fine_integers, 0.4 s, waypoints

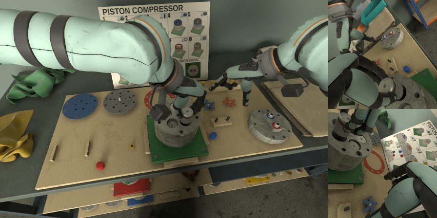R 500 -188 153, 0 0 -100, 59 80 0, 61, tips 13 -10 103, 13 89 104, 6 36 62. L 430 -64 169, 0 0 -100, -39 92 0, 22, tips 13 -21 104, 18 -56 105, 4 -56 105. Base. Head -1 37. Camera 206 -3 460, 63 -1 -78, -2 -100 0
49976,-18793,15293,9814,29826,60,6055,1261,-1047,10324,1296,8914,10379,562,3623,6248,42958,-6418,16907,6276,-30780,-20,2203,1299,-2143,10443,1753,-5649,10535,367,-5562,10496,0,0,0,-168,6456

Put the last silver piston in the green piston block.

49989,-18789,15285,9815,29827,49,6099,1263,-1083,10335,1245,8920,10437,565,3621,6237,43145,-6434,16274,6231,-30563,170,720,1598,-4837,9443,1670,-3736,9841,369,-4676,10124,3,-13,-1,-172,6455
